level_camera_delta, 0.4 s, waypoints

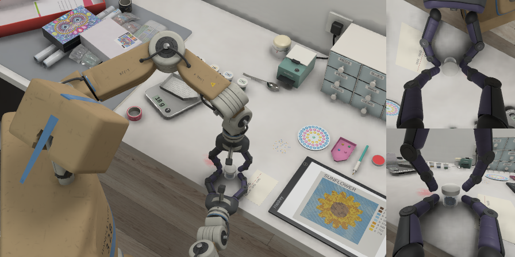R 123 1489 1057, 24 12 96, 97 0 -24, 44, tips 0 -31 146, 0 30 146. L 123 1457 1063, 0 100 1, -99 0 13, 44, tips 0 31 146, 0 -30 147. Camera 1501, 1 77 64, 100 -1 0

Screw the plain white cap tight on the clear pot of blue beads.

R500500500499500501501t500499500i500500500 L501504501500500500494t500495500i500505500
